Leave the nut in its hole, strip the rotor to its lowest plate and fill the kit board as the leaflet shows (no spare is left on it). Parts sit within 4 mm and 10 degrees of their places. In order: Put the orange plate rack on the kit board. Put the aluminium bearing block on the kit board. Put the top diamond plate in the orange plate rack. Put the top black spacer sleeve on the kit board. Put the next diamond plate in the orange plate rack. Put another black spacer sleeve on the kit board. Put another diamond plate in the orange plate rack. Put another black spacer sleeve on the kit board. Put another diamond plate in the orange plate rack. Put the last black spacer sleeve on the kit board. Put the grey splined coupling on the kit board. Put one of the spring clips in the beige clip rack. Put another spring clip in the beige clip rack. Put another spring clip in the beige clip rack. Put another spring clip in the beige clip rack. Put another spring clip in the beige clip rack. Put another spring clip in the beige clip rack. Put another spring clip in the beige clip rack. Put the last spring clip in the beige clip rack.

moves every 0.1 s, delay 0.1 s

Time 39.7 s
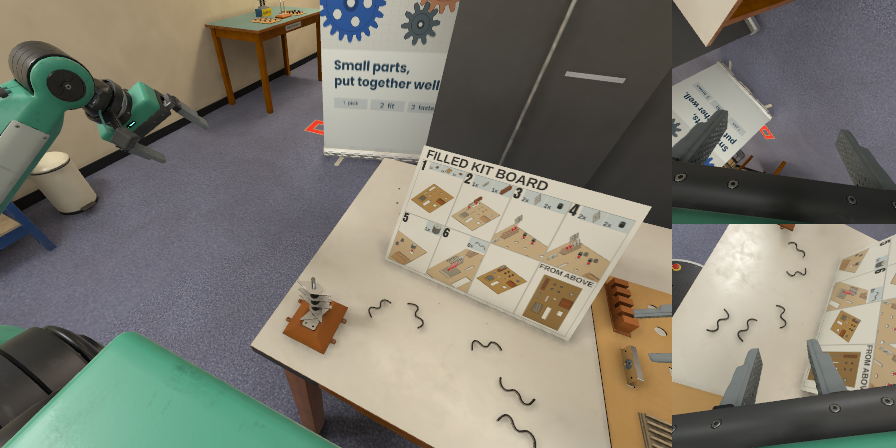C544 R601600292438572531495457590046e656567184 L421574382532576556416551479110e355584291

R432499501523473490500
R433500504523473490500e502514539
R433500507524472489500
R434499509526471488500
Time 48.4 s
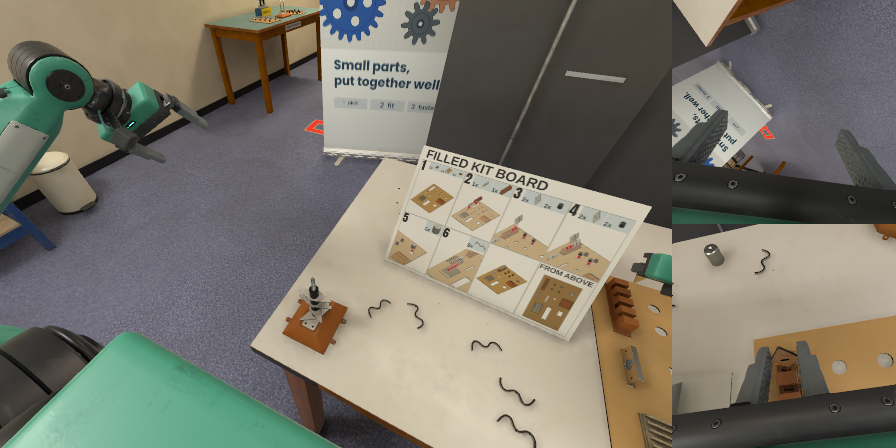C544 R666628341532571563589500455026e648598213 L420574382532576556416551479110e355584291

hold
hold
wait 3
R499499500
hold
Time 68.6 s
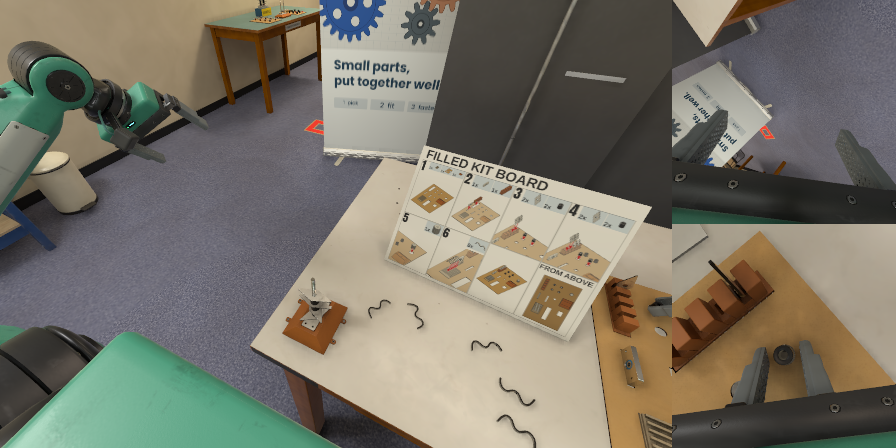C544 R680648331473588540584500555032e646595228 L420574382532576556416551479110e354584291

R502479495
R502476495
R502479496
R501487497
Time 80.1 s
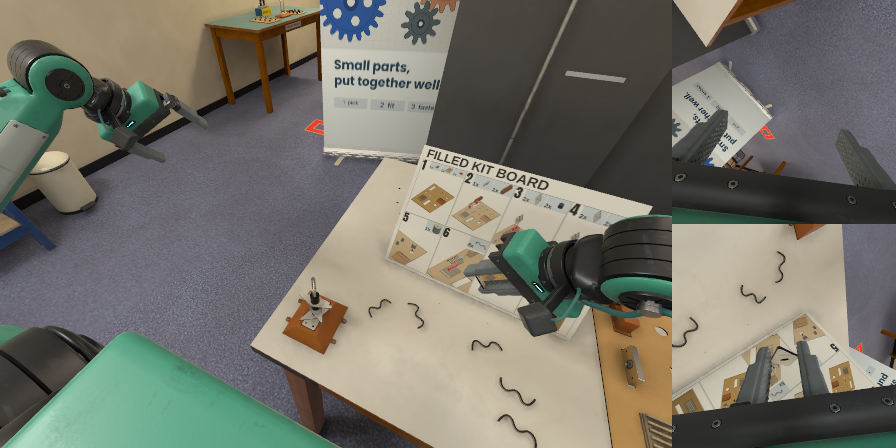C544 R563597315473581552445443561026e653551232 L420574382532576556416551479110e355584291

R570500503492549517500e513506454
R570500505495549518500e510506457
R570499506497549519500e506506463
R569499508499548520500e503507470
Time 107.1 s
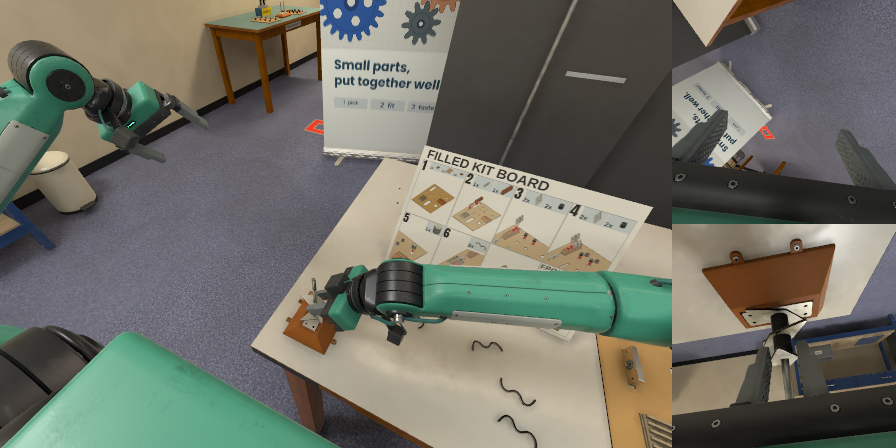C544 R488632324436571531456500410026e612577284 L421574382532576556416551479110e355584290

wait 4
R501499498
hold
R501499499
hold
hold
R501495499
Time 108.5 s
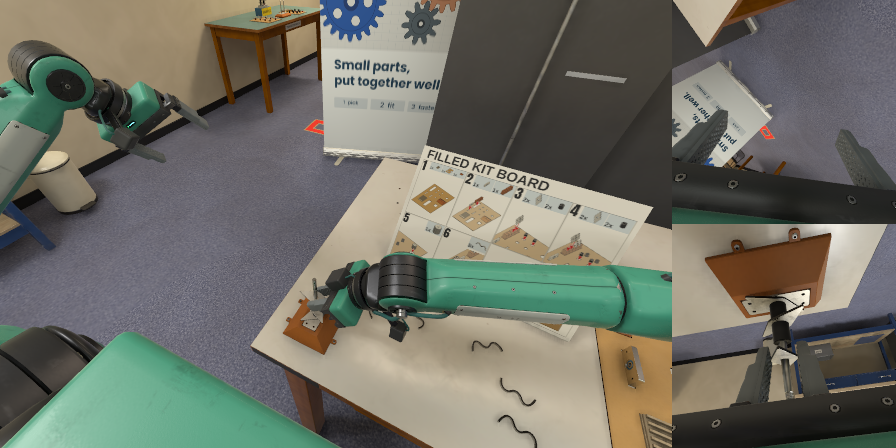C544 R489625324436571531456500410026e613572284 L421574382532576556416551479110e355584290

R500462498
R501463498
R503469498499501500500
R510478496496506501500
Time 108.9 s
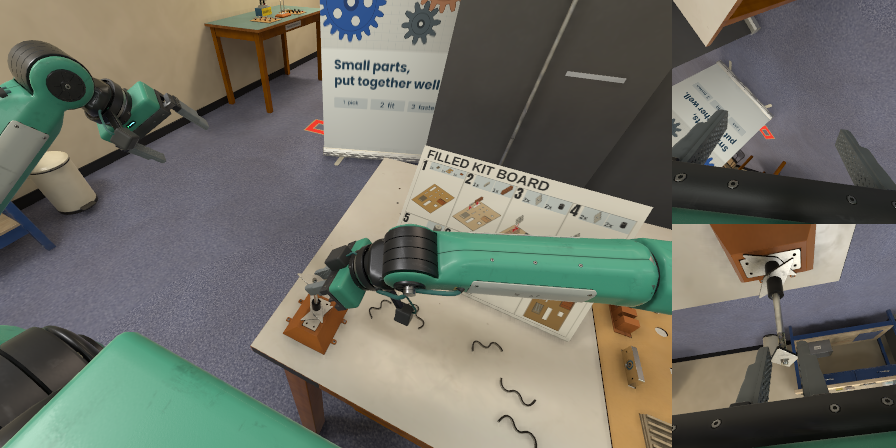C544 R489611324437571531456500410026e614562285 L421574382532576556416551479110e355584290

R520485493492512502500
R535493489486522504500
R548498486482530506500
R560501484479538508500
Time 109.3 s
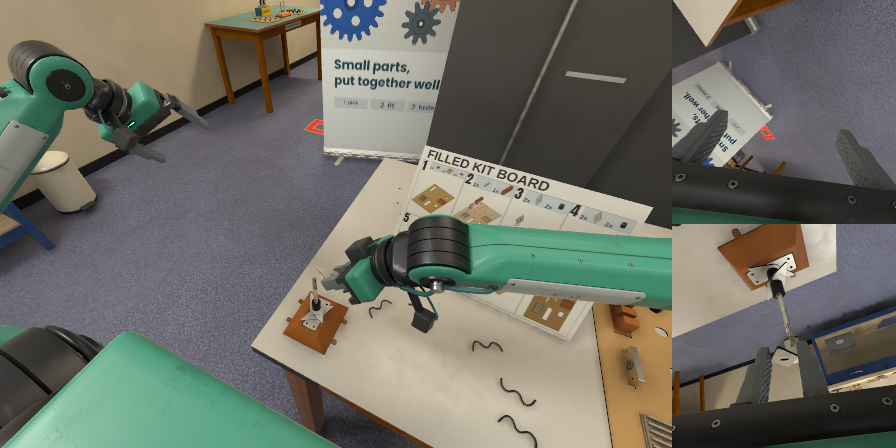C544 R503607320443574536432481429026e624562277 L421574382532576556416551479110e355584290

R566501484477543509500
R569501485477546511500e540508452
R570500488479547512500e537505449
R570501490481548513500
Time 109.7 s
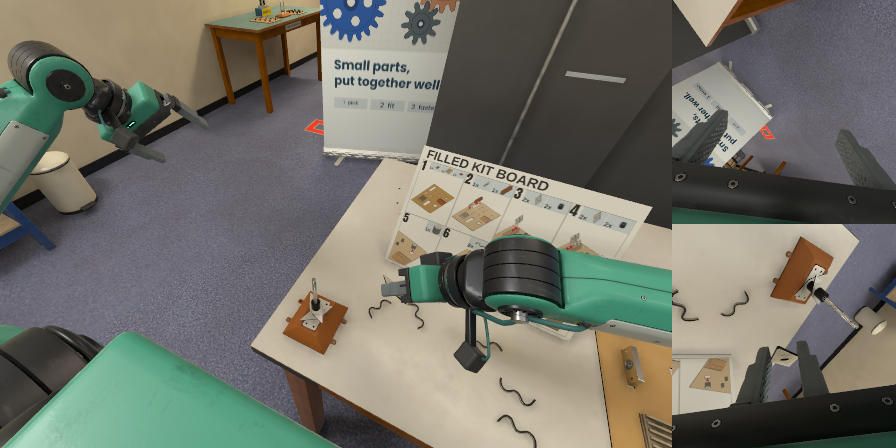C544 R531608315457579544411455493026e641566257 L421574382532576556416551479110e355584290

R569501492483548514500
R569500494486548515500
R570500496488549516500
R570500497490549517500e517501446
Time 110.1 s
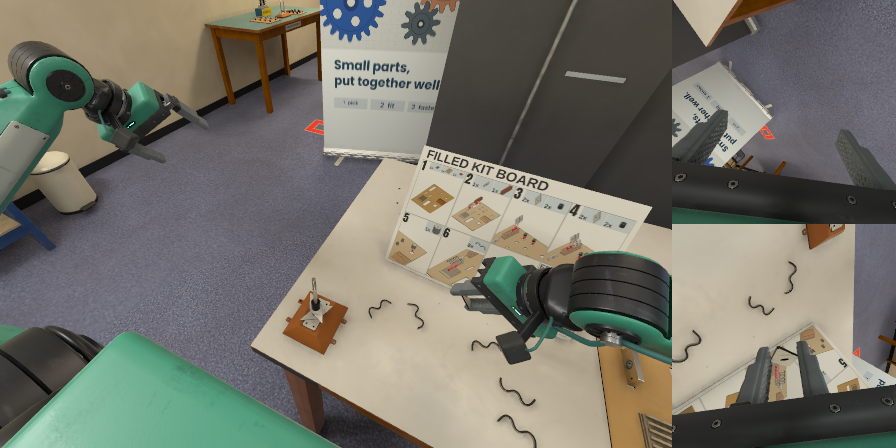C544 R560608312473581552443443559026e652569233 L421574382532576556416551479110e355584291

R570500499492549518500e513498449
R569499502494549519500
R570500504496549519500
R570499506499549520500
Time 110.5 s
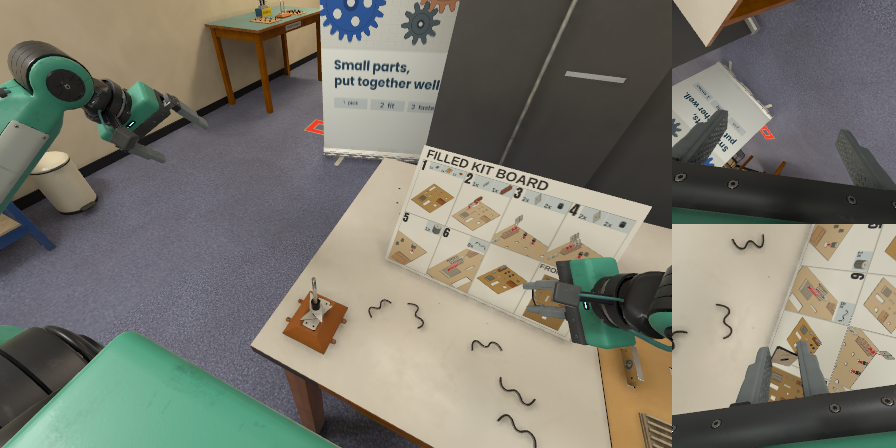C544 R589608313490581557513444582026e657569213 L420574382532576556416551479110e355584291

R569499508501548520500
R569499510503548521500
R569499512505548521500e501499481
R570498514508548521500
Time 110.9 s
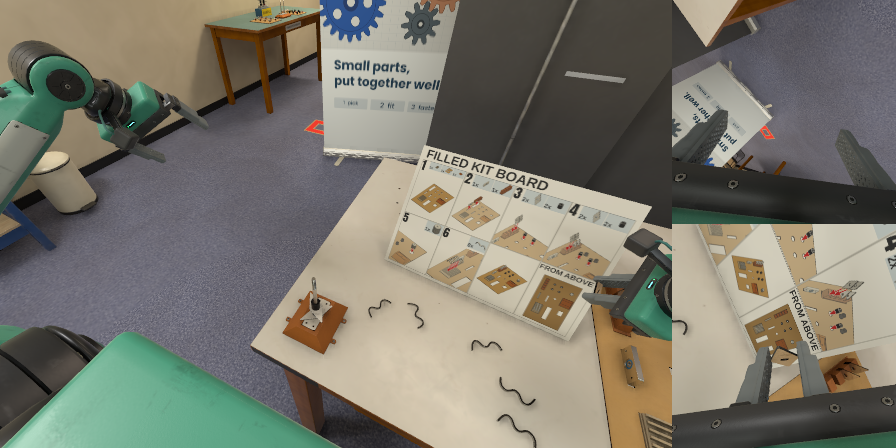C544 R618608318507579561577457547026e657569201 L420574382532576556416551479110e355584291

R569498516510547521500
R567503518512545522500
R563509518513542521500
R553520516513535517500
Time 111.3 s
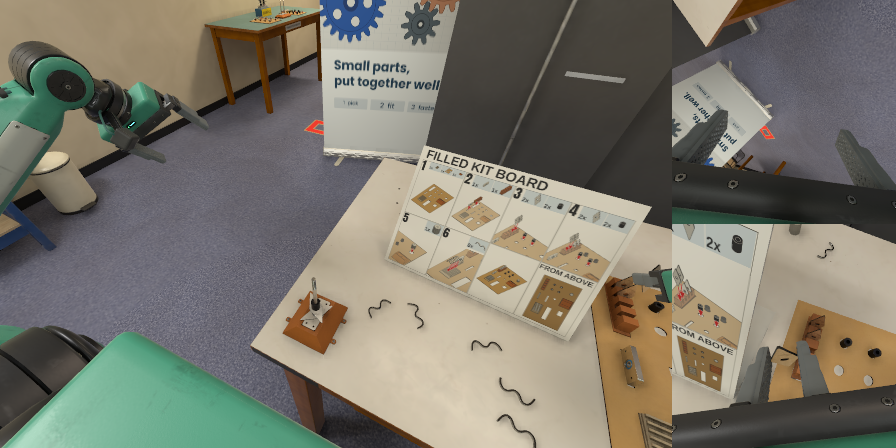C544 R647609325524574563597483483026e657572200 L420574382532576556416551479110e355584291

R540531513511527513500
R524538509507517508500e497516508
R512538505504509504500e497514507
R503529502e498510504
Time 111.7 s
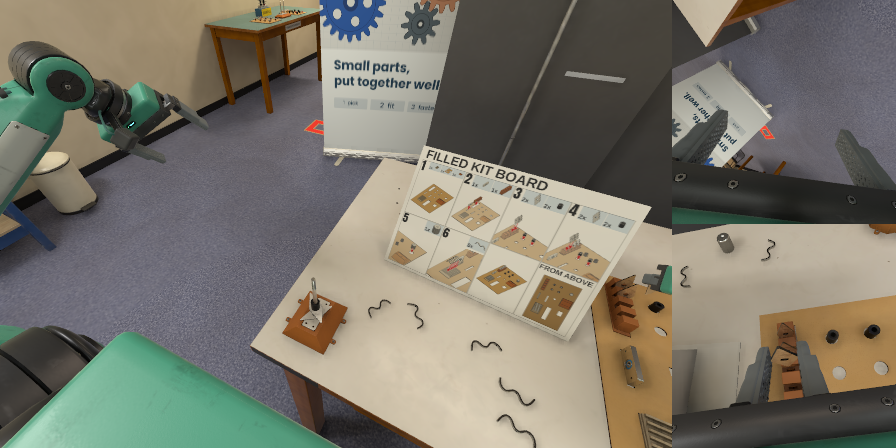C544 R659624329532571563589500455026e655579202 L420575382532576556416551479110e354584291

R500519500
R498508499
hold
hold
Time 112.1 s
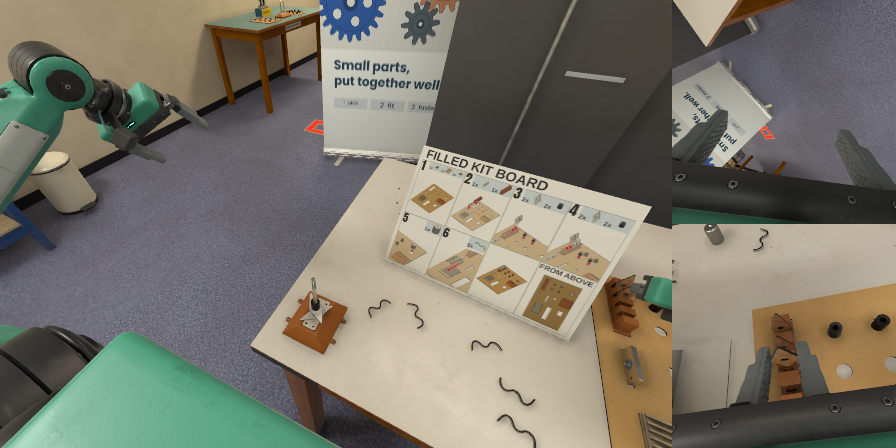C544 R659629329532571563589500455026e655580203 L420574382532576556416551479110e355584291

hold
hold
hold
R499499500
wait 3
R500501500
R500504500
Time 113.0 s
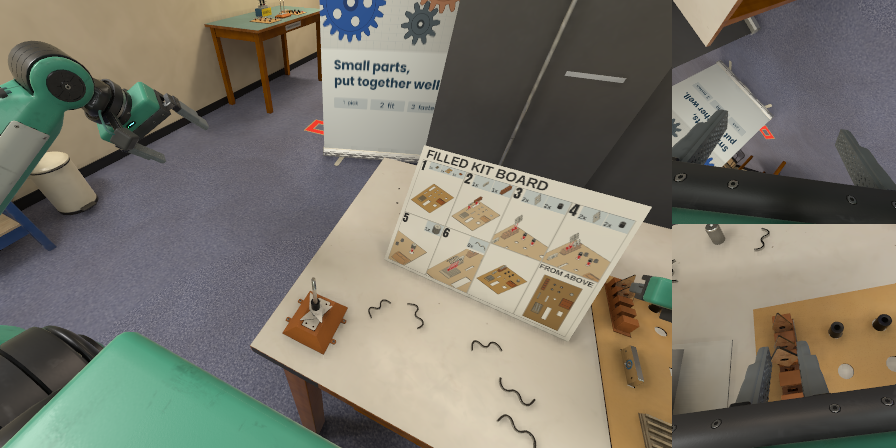C544 R659629329532571563589500455026e655580203 L420574382532576556416551479110e355584291

R500507500
R500509500
R500510500500499500500
R500510499
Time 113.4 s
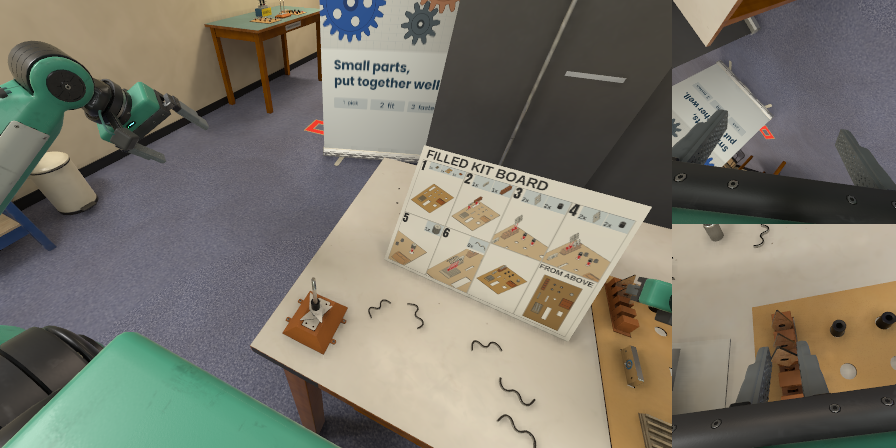C544 R659632330532571563589500455026e655582204 L420574382532576556416551479110e355584291

R500508499500500500500
R499506499
R499505499
R500505499
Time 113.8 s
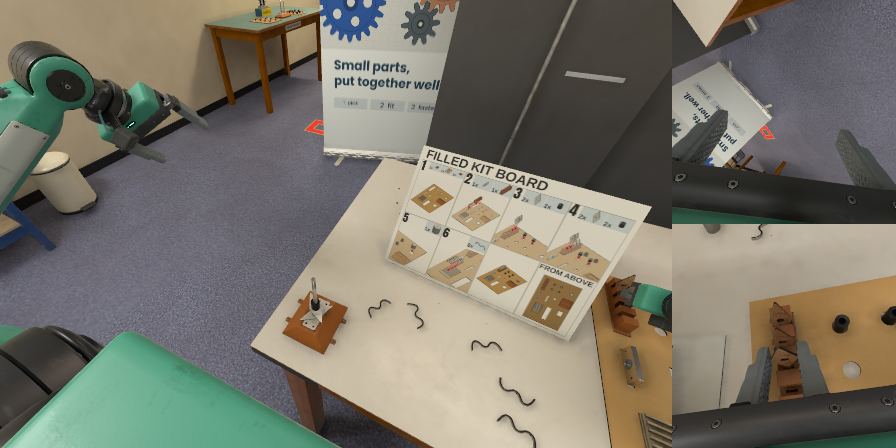C544 R659636330532571563589500455026e654583204 L420574382532576556416551479110e355584291

R500504499
R500503499
R500504499
hold
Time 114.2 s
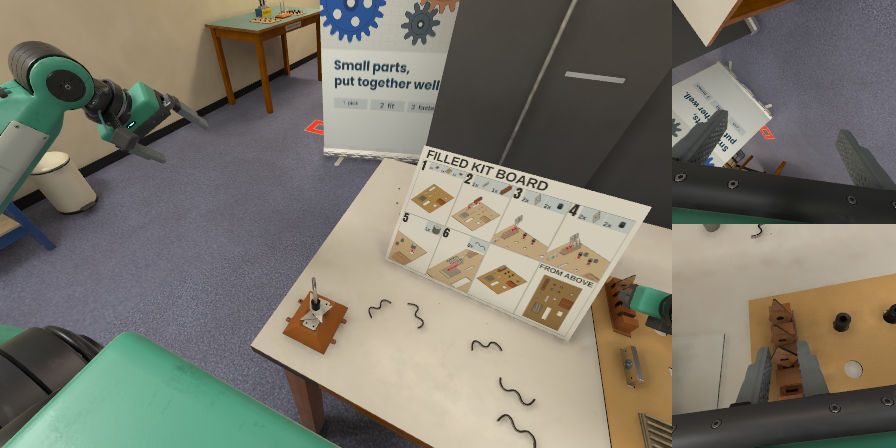C544 R659637330532570564589500455026e654584204 L421574382532576556416551479110e355584291

hold
R500502499
R500500499
R500498499500500500500
R500496499
hold
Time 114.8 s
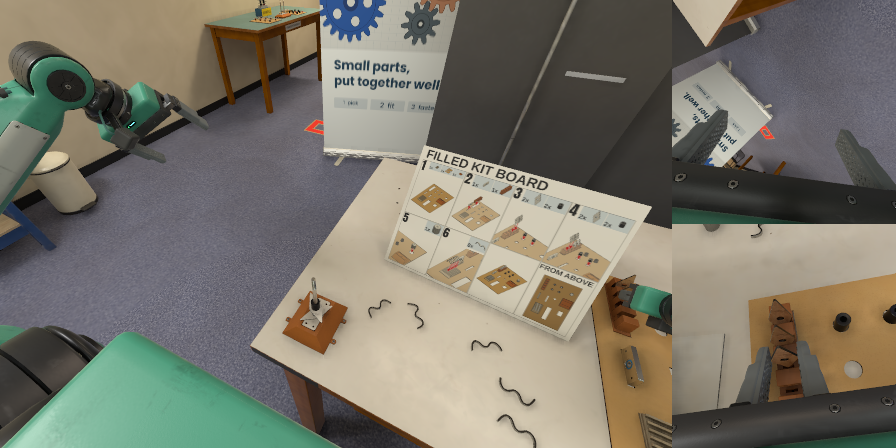C544 R659636330532570563589500455026e654583204 L420574382532576556416551479110e354584291

hold
R500500498
R500501498
R499503499
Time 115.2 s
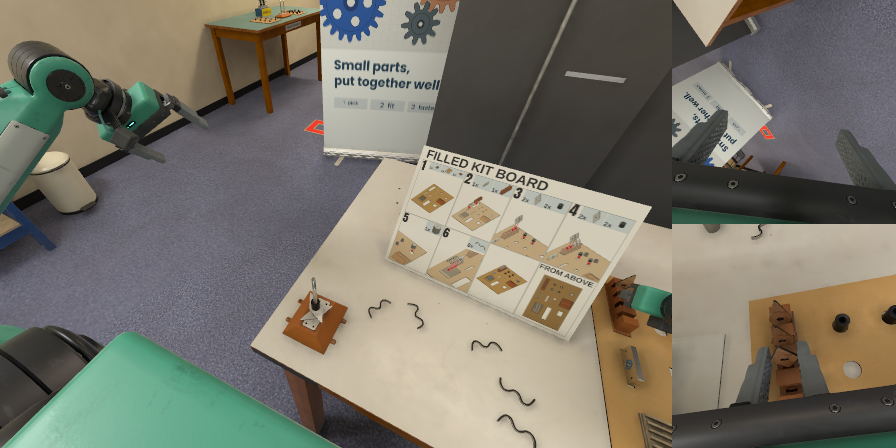C544 R659636330532570564589500455026e654583203 L420574382532576556416551479110e355584291

R499503499
R500503499
R500502499
hold
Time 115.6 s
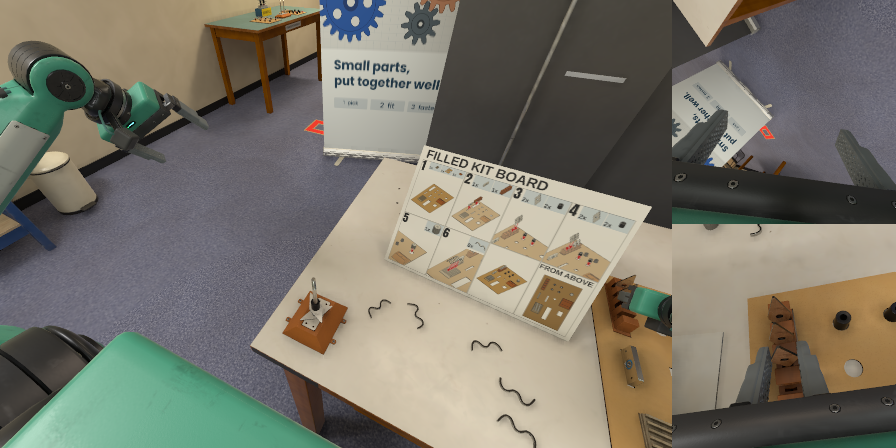C544 R659638330532570564590500455026e654584204 L420574382532576556416551479110e355584291

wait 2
R500500499
R500501499
R500503499
R500505499
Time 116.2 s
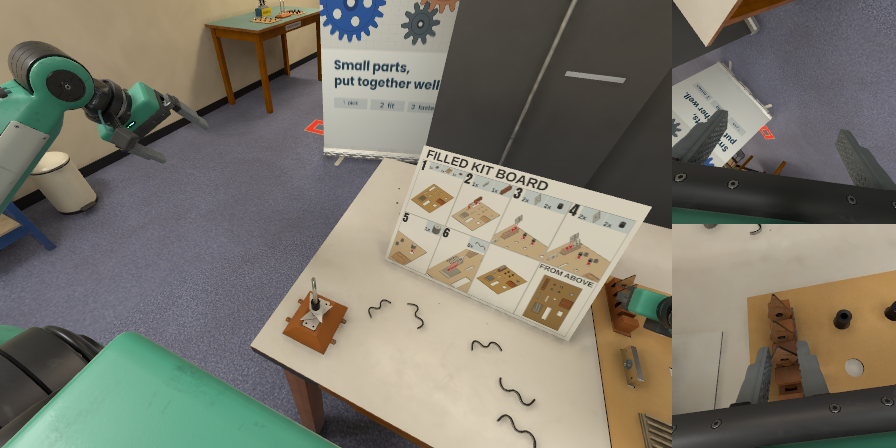C544 R659639330532570564589500455026e654585204 L420574382532576556416551479110e355584291

R500504499
R501502499500500500514
hold
R500500499
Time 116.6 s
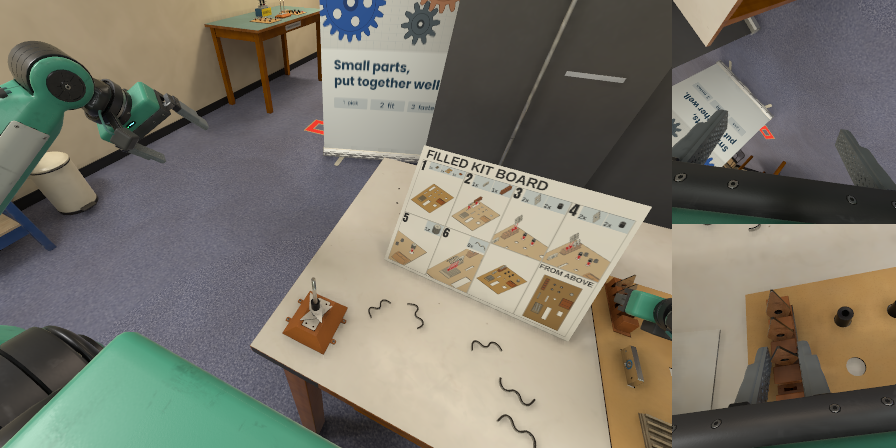C544 R659640330532570564589500455040e654585204 L420574382532576556416551479110e355584291

hold
hold
R500495499
R499490498
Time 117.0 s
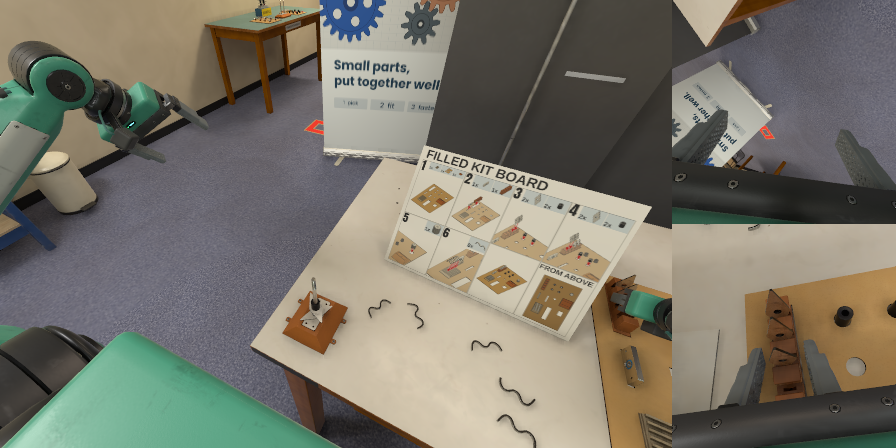C544 R659640330532570563589500455040e654585204 L420574382532576556416551479110e355584291

R499481498
R499473498
R499465497e504484497
R499461496
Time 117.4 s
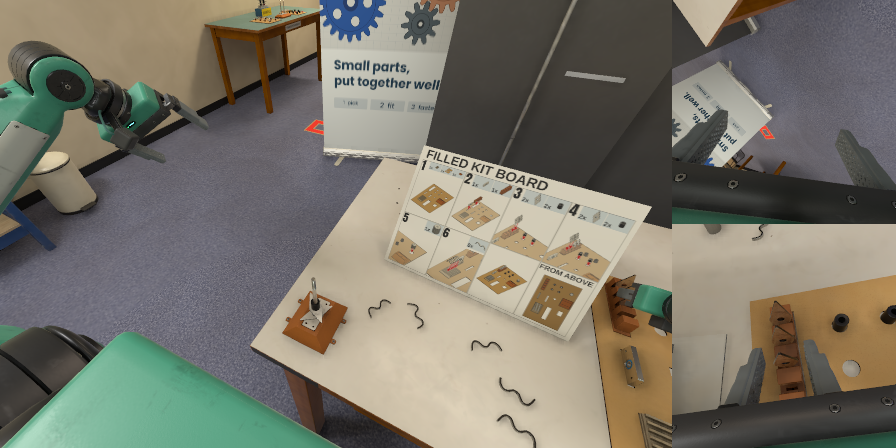C544 R659632329532570564589500455040e655581202 L420574382532576556416551479110e355584291

R499458497
R498457497
R496457496499498499500
R491458496498496498500
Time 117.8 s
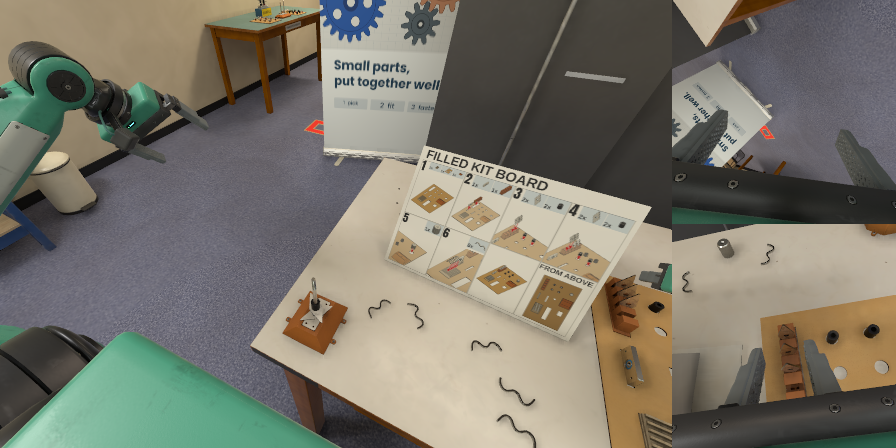C544 R658614328532570564590500455040e656575201 L420575382532576556416551479110e355584291

R479459497495491496500
R466459497491486494500
R451463497488479492500e501485522
R438469497486473491497e500485528
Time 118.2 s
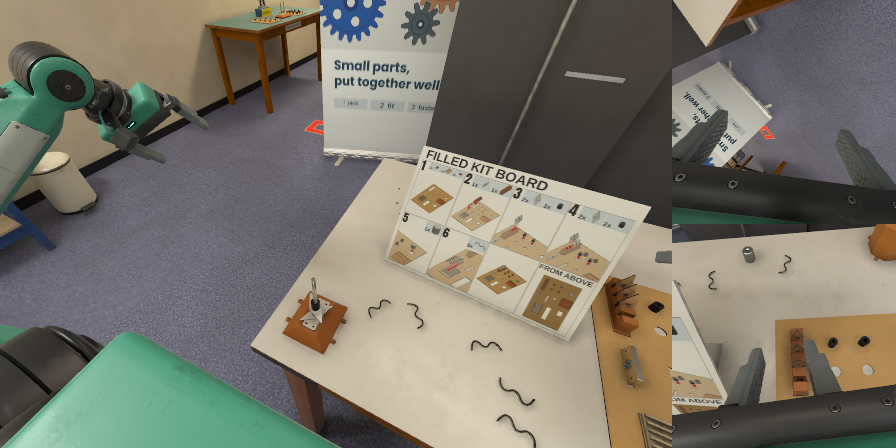C544 R647597327527574561595490471040e657569206 L420574382532576556416551479110e354584291

R432478498485470491500e499488533
R429485498485468492500
R429493498487468494500
R428498498488469495500
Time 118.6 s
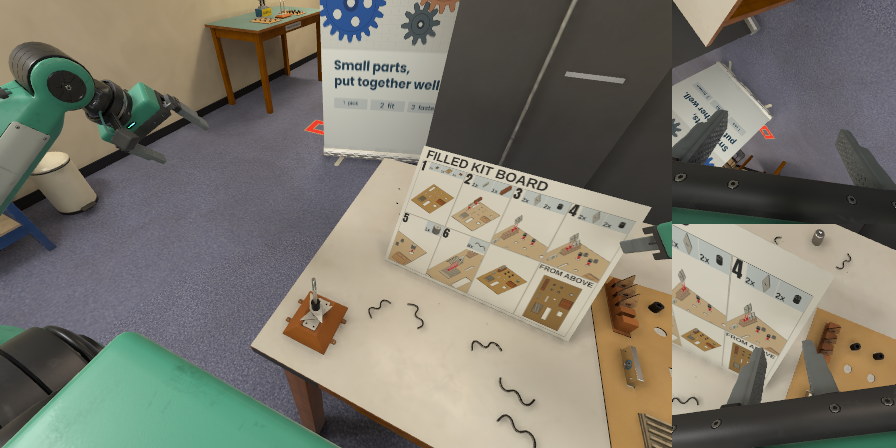C544 R619589326512584553596476517037e656565220 L420575382532576556416551479110e355584291

R428501498490469496500
R429501498491470498500
R429501498492471500500
R429500498493472501500e480497548
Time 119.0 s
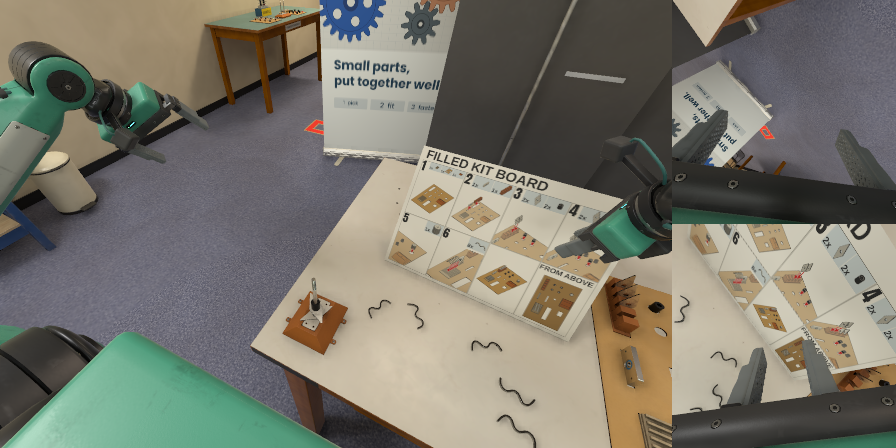C544 R589589326495591542577477559037e650565239 L420575382532576556416551479110e355584291

R430500498494473502500e478499546
R431499498495475503500e475501546
R430499497496476505500e473503544
R430500497496477506500
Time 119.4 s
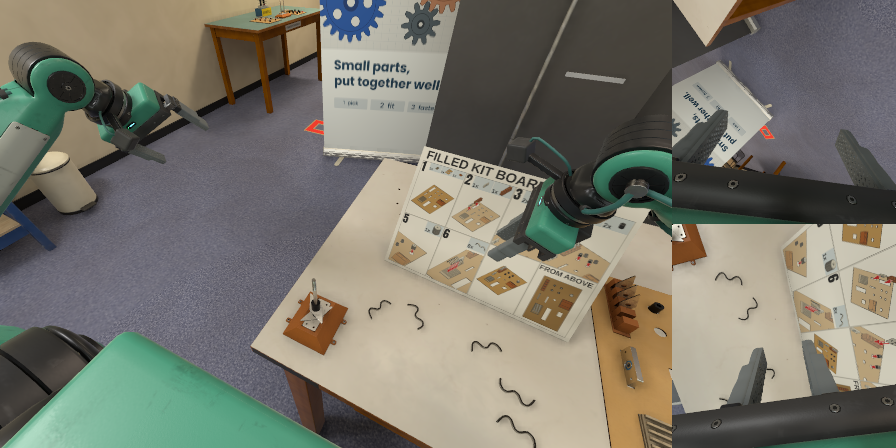C544 R559589326479593529549485586037e640564258 L420574382532576556416551479110e355584291

R430499497496478506500
R430502497497479507500
R431508497497480508500
R431516497497482509500
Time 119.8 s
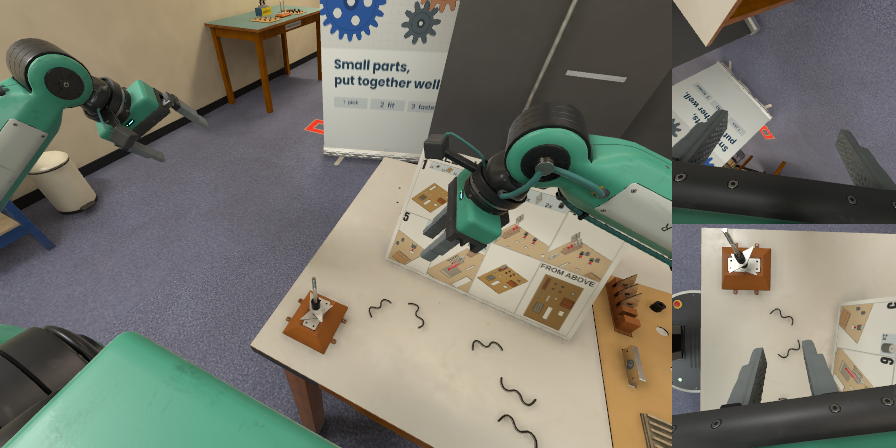C544 R529589325463592515521493598037e624568276 L421574382532576556416551479110e355584291

R434527497497484509500
R441536498498487509500
R453544498498490508500
R466546498499493506500
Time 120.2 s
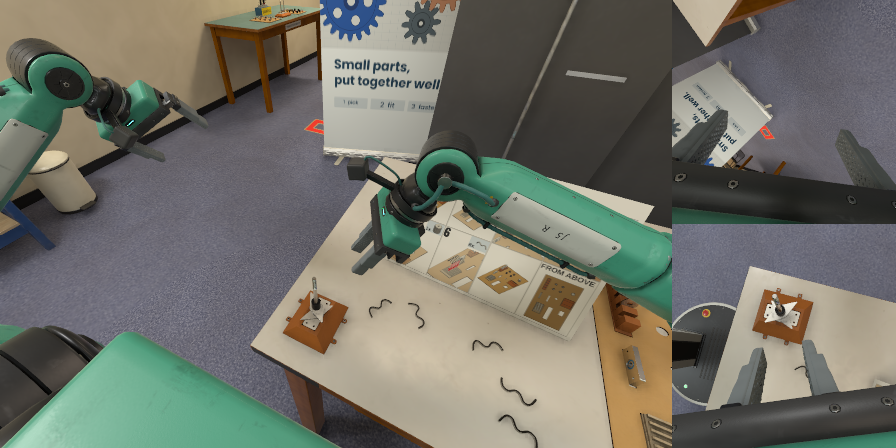C544 R502602324451587501499499600037e609581285 L421574382532576556416551479110e355583291

R481542499499497504500
R493535499500499502500
R500524499
R501514499
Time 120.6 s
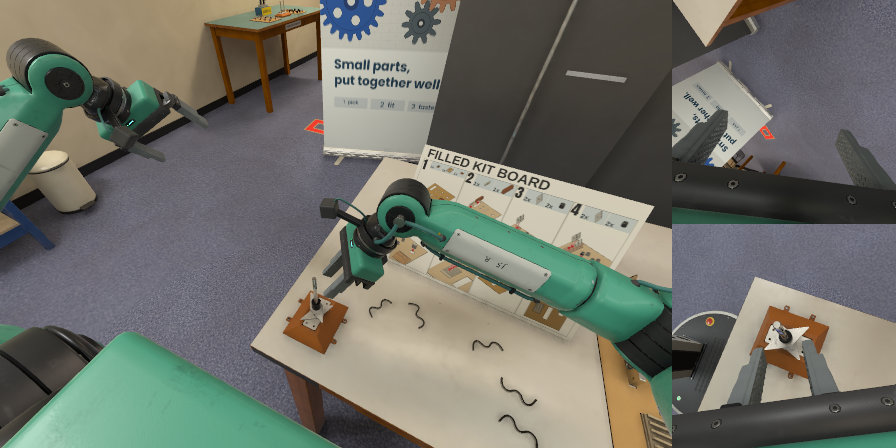C544 R495619324447585497494500600037e605590284 L421574381532576556416551479110e355583291

R501506500
hold
hold
hold
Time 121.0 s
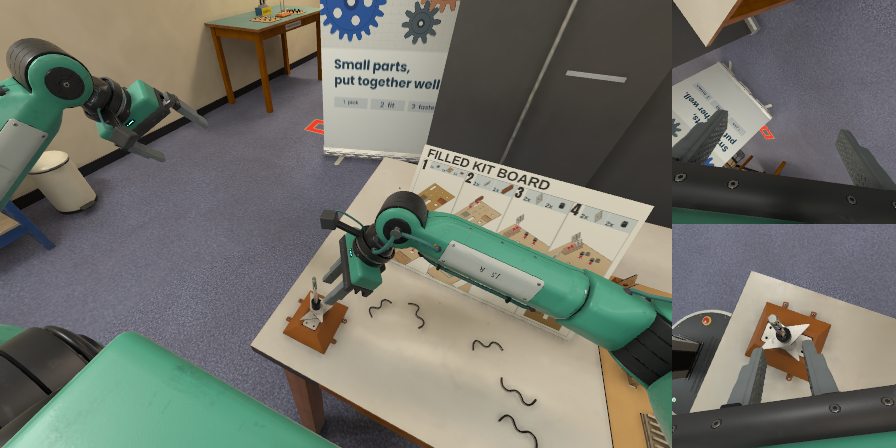C544 R495622325447585497494500600037e605591283 L421574382532576556416551479110e355584291

hold
hold
R501499498
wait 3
R499503498
R496507498
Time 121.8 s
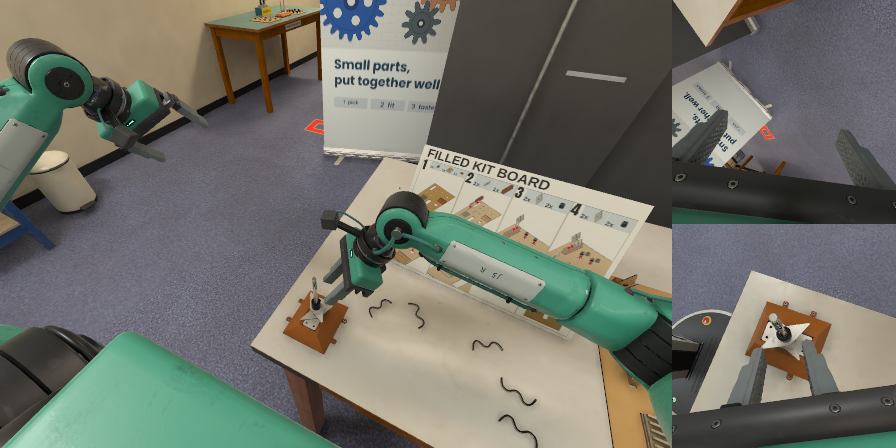C544 R495622324447585497494500600037e605591283 L421574382532576556416551479110e355584291

R492512498
R490516498
R489517498
R490516498
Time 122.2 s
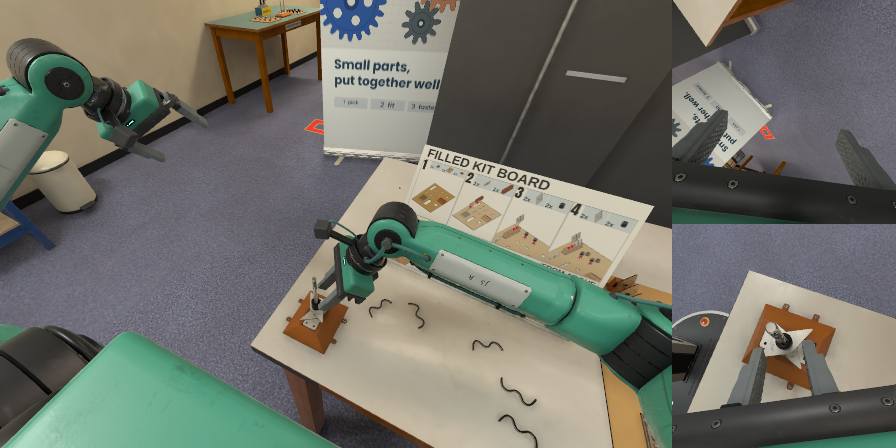C544 R491629324447585497494500600037e602595283 L421574382532576556416551479110e355584291

R493512499
R495507499
hold
R499500498
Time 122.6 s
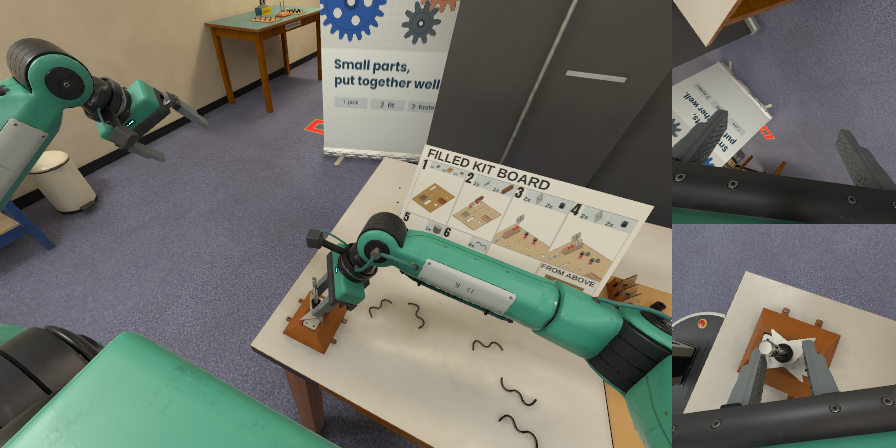C544 R489633324447585497494500600037e600597284 L421574382532576556416551479110e355583291

hold
R501500499500500500463
R501499499
hold
hold
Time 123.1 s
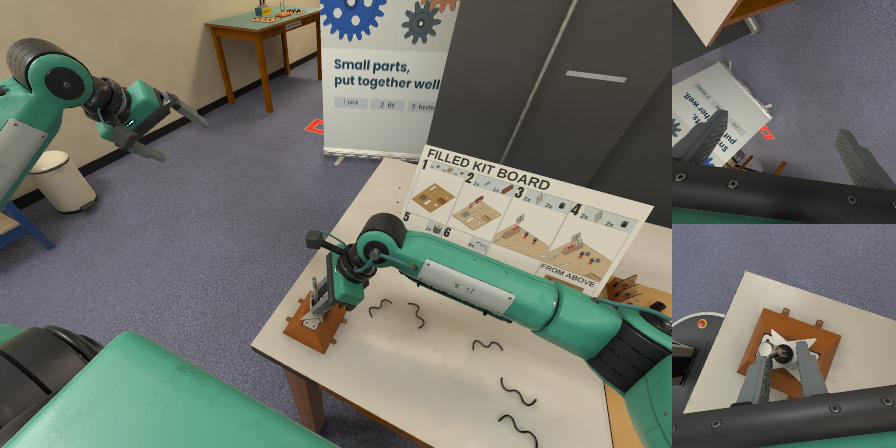C544 R489633324447585497494500600018e600597284 L421574382532576556416551479110e355583291

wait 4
R500496499
R500491499
R501483498
R501475498
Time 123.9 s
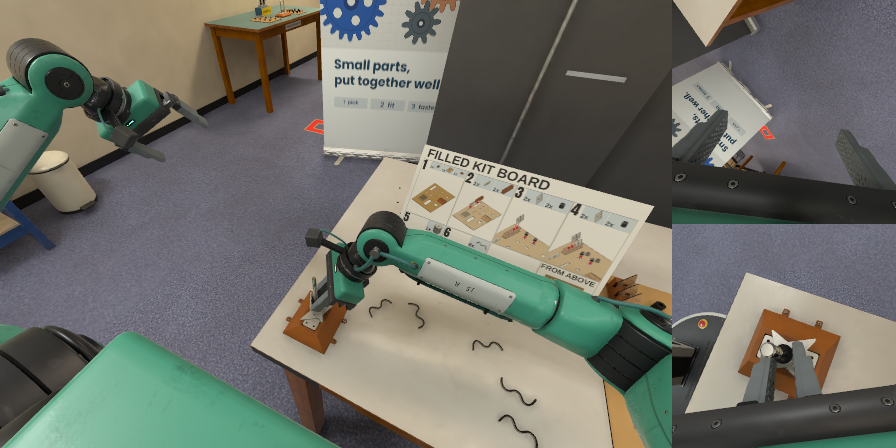C544 R489630324447585497494500600018e600595284 L421574382532576556416551479110e355583291

R501468499
R500464499
R500462498
R500462498
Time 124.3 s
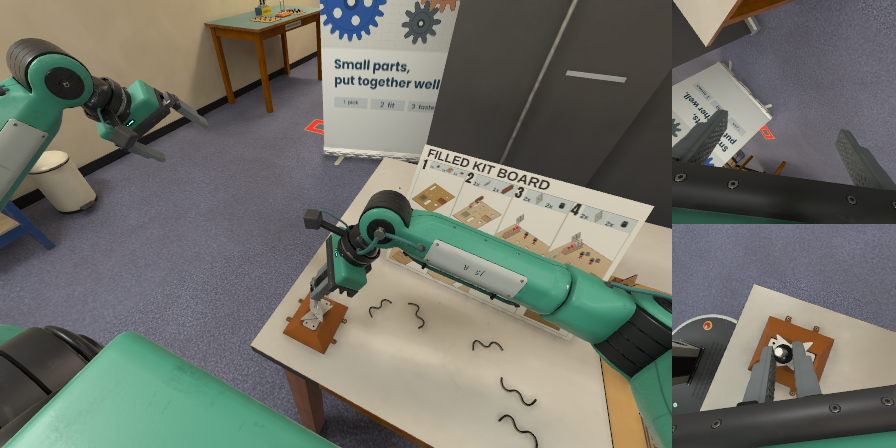C544 R489617324447585497494500600018e600588287 L421574382532576556416551479110e355584291

R502467499500501500500
R505474499499503499500
R515483499498508497500
R526490498497514494500
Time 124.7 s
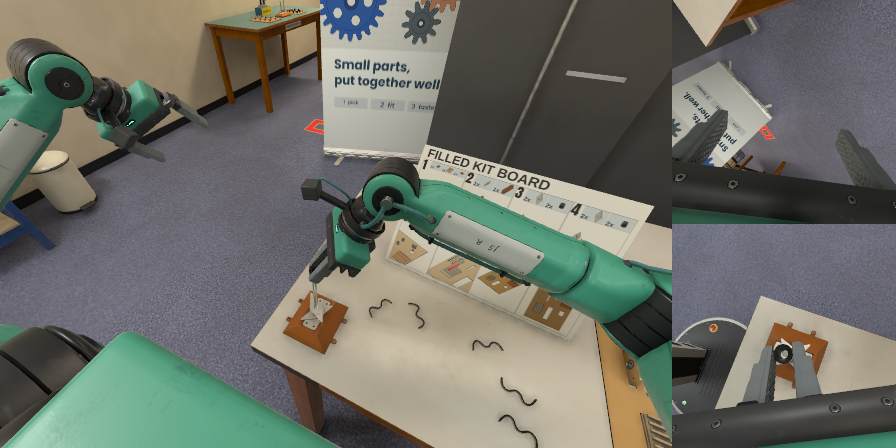C544 R490604324448585498497501600018e602581289 L421574382532576556416551479110e355583291

R541496498495523492500
R554499498494530490500
R564500498495535490500
R569500498496537490500
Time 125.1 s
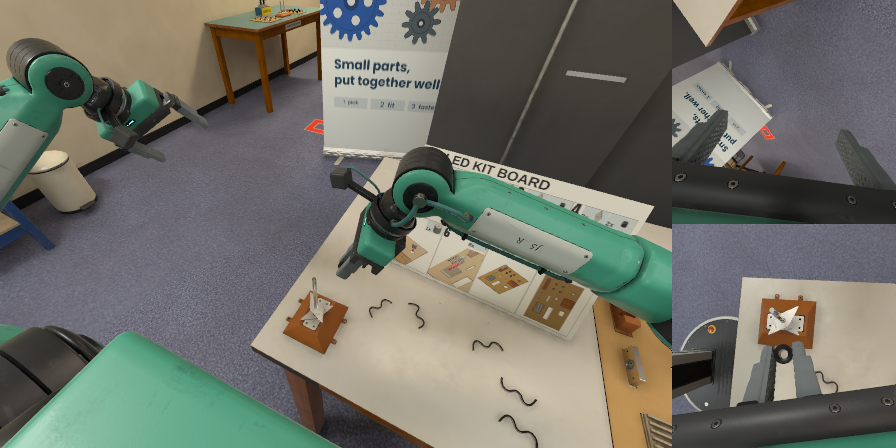C544 R509603324460591509533506594018e616574281 L421574381532576556416551479110e355584291

R570501497497537491500
R570500497499535492500
R570500498501534494500
R570500498502532495500
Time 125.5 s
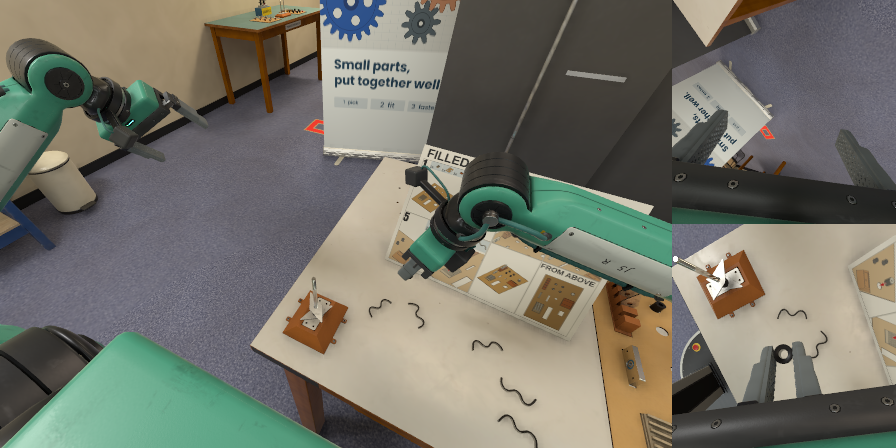C544 R538603323479595523577502564018e633569267 L421574382532576556416551479110e355584291

R570499497503530496500
R570499497504529497500
R569499497505527498500
R570499496505525498500
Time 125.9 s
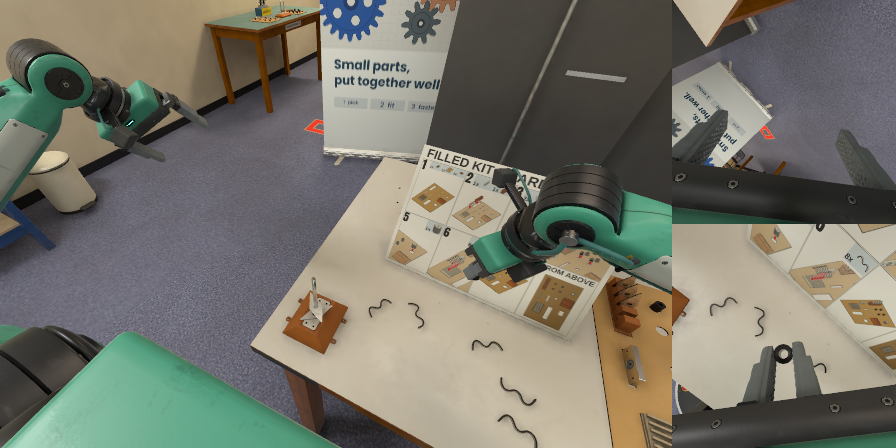C544 R567603322495594533597496525018e646568249 L421574382532576556416551479110e355584291

R569499496506523499500
R568499496506521499500
R569499496506519500500
R568499497506518500500e512496456
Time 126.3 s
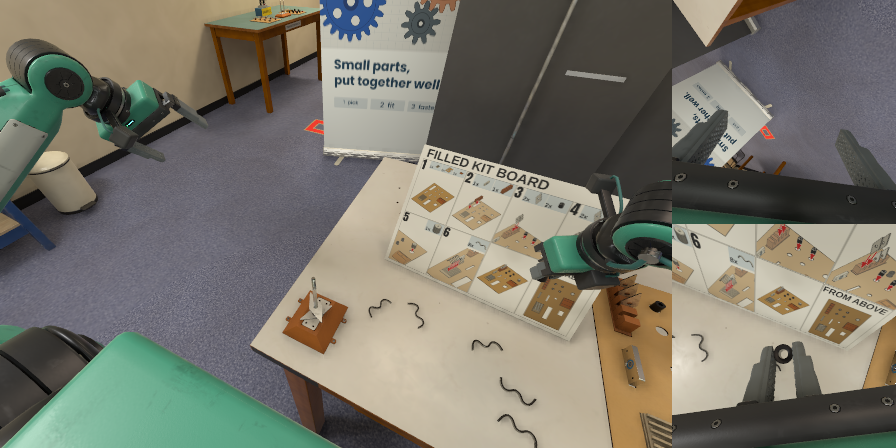C544 R596603321509591540599494492018e654569228 L420574382532576556416551479110e355584291

R569500496506516500500
R568502496506514500500
R568510496505512500500
R567517496505511500500
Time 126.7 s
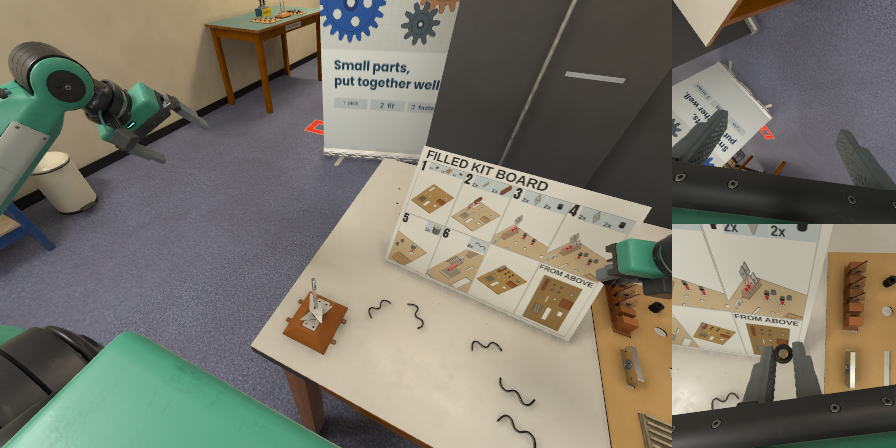C544 R625605320517588544595497469018e657569211 L420575382532576556416551479110e355584291

R568527496504509500500
R567534496504507500500e500504476
R564539496503505500500e500503481
R560541496503504500500
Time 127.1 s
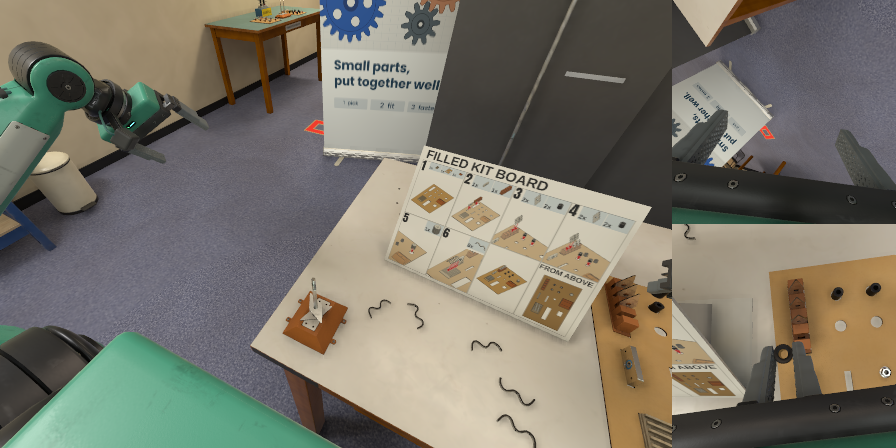C544 R654617319522586546591499458018e657570200 L420575382532576556416551479110e355584291

R549542497
R536541498501501500500
R520536499
R509530499
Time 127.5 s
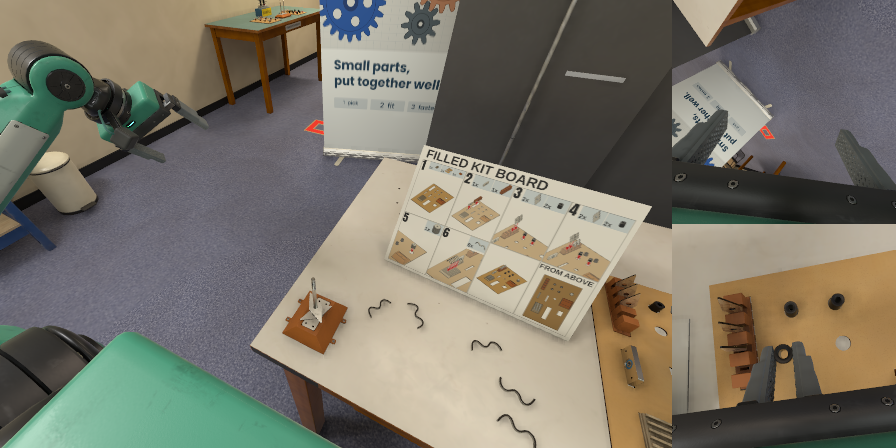C544 R673634317524585547589500455018e656574199 L420574382532576556416551479110e354584291

R502520499
R500511499
R499504500
R499501500
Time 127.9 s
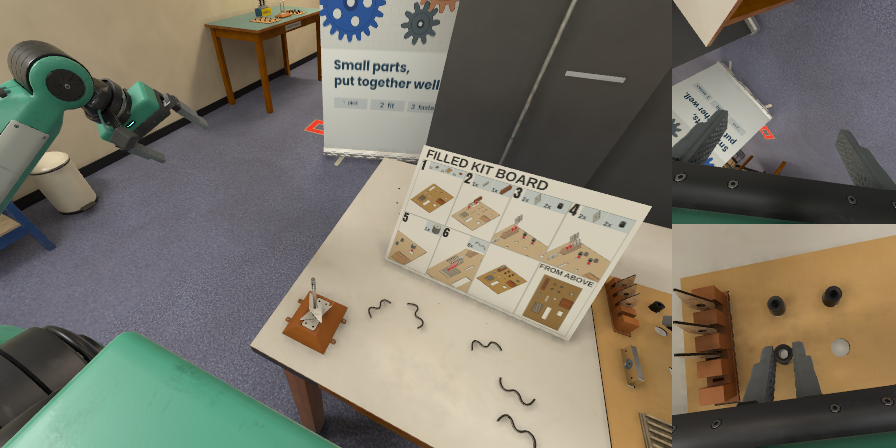C544 R675642317524585547589500455018e656576200 L420574382532576556416551479110e354584291

hold
hold
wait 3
R498499500
hold
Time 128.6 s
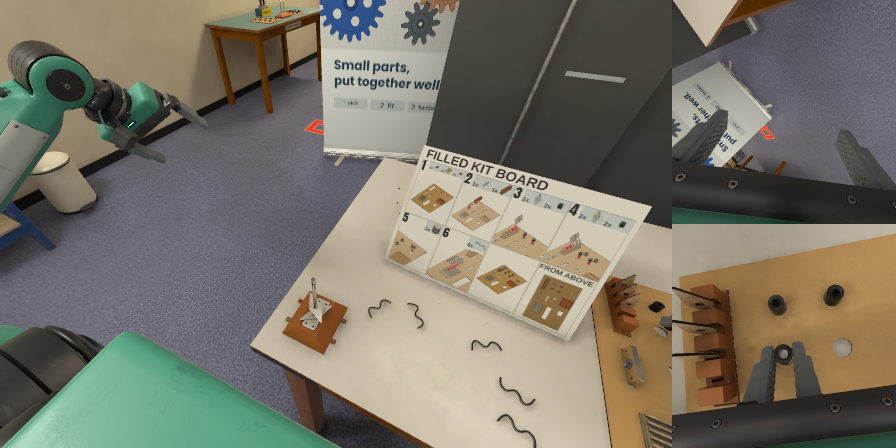C544 R674642317524585547589500455018e656576200 L420574382532576556416551479110e355584291

hold
R500499499
hold
R500500499
R500502499
R499504498500500499500
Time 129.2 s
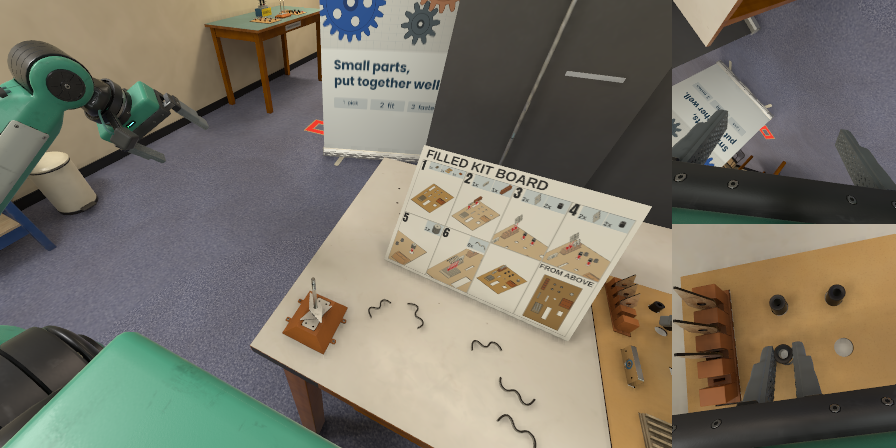C544 R674642318524585548589500455018e656577201 L420574382532576556416551479110e354584291

R499505498
R499504499
R500503499
R500504499
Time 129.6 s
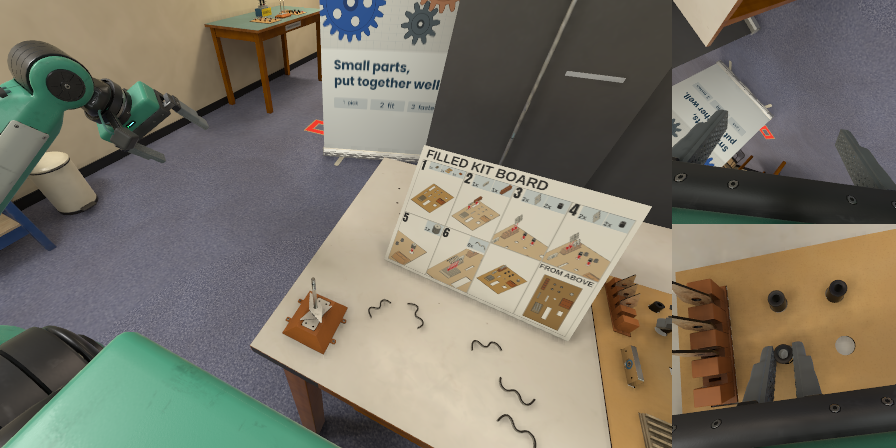C544 R674645317524585547589499455018e656577201 L420574382532576556416551479110e354584291

R500505499
R500505499
R500504499
hold
